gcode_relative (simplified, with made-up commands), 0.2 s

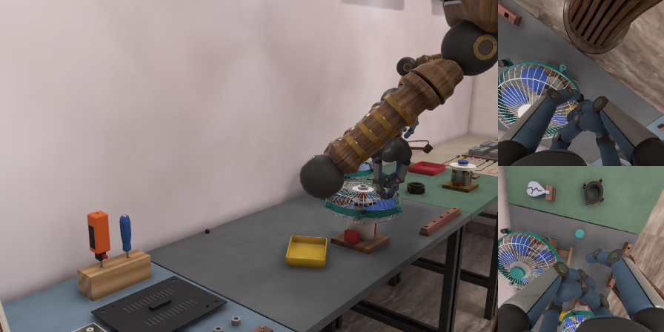R 579 -522 298, 1 0 -100, -84 54 -1, 0, tips 0 21 145, 25 0 179, 0 -24 106, -25 0 179. L 344 64 219, 1 1 -100, -98 17 -1, 0, tips 0 -20 147, 15 0 180, 0 23 111, -15 1 180. Base. Camera -298 1415 653, 65 -72 -24, -74 -67 0

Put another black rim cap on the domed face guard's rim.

T1 G91 G1 X0.3 Y0.2 Z-0.1
T2 G91 G1 X-10.5 Y-38.7 Z-3.8 A-0.1 B0.2 C6.2 S0.0
